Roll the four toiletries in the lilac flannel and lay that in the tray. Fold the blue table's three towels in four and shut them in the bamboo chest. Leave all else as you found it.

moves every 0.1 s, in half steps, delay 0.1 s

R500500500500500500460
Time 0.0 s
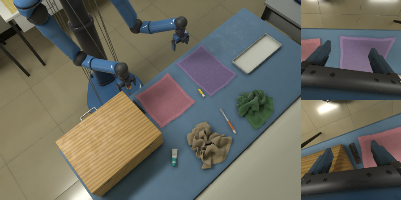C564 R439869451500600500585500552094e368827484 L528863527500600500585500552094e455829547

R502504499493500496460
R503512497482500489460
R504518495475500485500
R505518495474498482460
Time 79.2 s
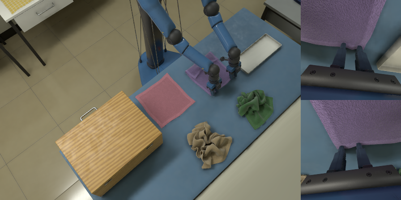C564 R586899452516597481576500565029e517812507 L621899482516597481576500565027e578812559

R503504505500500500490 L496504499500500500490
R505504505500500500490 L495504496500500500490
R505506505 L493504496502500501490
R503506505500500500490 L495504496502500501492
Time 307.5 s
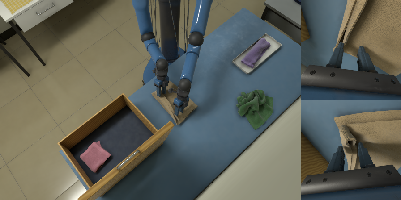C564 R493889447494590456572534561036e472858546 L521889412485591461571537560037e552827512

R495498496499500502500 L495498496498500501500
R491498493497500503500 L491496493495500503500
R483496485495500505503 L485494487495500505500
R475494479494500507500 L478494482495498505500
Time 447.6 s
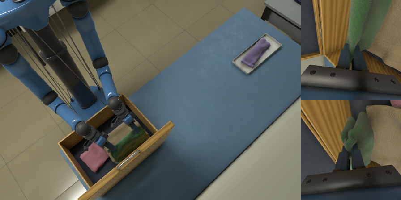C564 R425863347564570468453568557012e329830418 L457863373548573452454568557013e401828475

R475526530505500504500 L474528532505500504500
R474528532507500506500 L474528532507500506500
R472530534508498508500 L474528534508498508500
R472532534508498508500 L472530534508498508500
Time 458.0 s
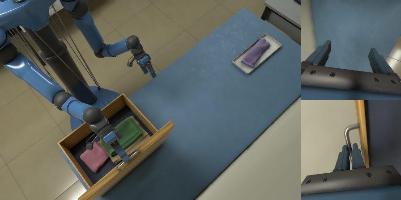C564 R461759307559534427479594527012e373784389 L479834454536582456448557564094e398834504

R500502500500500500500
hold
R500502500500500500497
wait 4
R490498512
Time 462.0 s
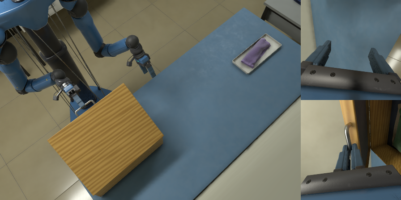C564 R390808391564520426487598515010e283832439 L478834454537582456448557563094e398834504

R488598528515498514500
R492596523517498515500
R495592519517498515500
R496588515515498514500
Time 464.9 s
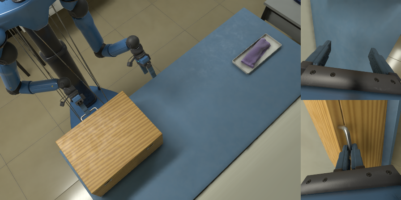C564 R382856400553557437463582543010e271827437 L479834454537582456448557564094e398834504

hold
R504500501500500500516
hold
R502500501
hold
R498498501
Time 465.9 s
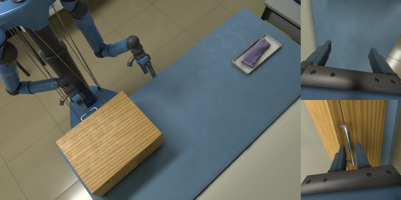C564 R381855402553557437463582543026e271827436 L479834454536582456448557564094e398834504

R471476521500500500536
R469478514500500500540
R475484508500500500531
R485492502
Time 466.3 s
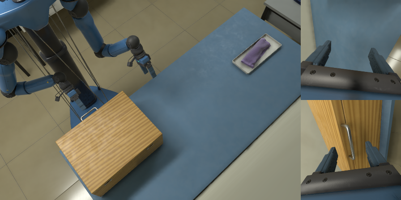C564 R376850407553557437462582543077e266825430 L479834454536582456448557564094e398834504

R494498498
hold
R500500500
hold
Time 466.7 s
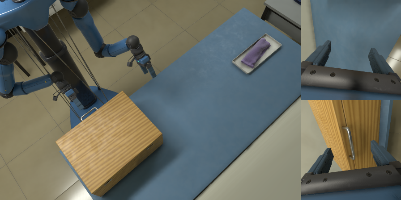C564 R373849407553557437463582543094e264824429 L479834454536582456448557564094e398834504

B499500500
B490500500
B476500500
B460500500
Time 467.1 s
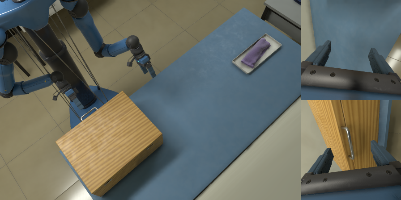C564 R372849408553557437462582543094e263824430 L478835455536582456448557564094e397834505

B450500500
B445500500
B446500500
B453500501
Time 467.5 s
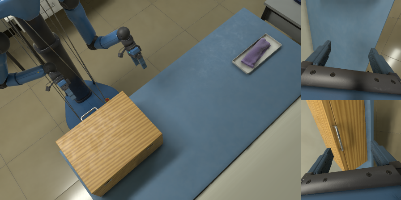C564 R357848426553557437463582542094e250824446 L462834473537582456448557563094e384834520

B466500501
B482500500
hold
hold
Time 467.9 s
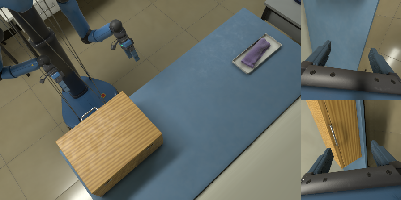C564 R348848437553556437463583542094e239824458 L453834484537582456448558563094e373834532

hold
hold
hold
hold
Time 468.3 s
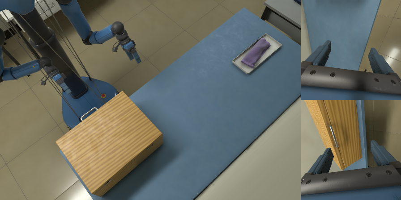C564 R350849434553557437462582543094e240824457 L455835481536582456448557564094e374834532

hold
hold
hold
hold
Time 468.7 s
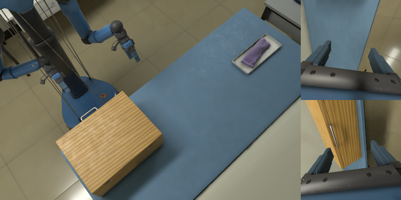C564 R349849435553557437463582543094e240824458 L454834482537582456448557563094e374834532

hold
hold
hold
hold
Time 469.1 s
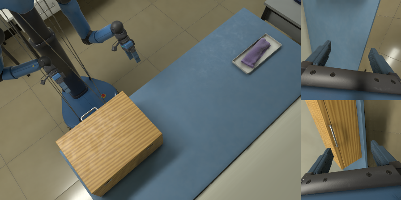C564 R349849435553557437462582543094e240824457 L454834482537582456448557563094e374834532

hold
hold
hold
hold
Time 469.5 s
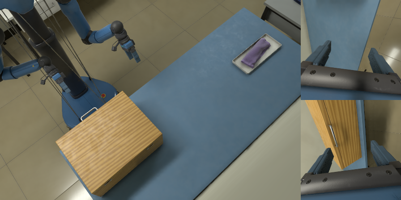C564 R349849435553557437462582543094e240824457 L455834482537582456448557564094e374834532

hold
hold
hold
hold
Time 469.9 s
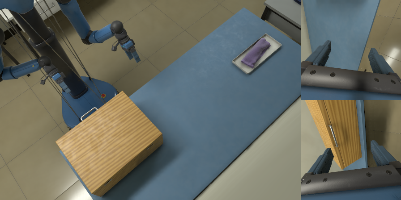C564 R349849435553557437462582543094e240824457 L454834482537582456448557563094e374834532

done
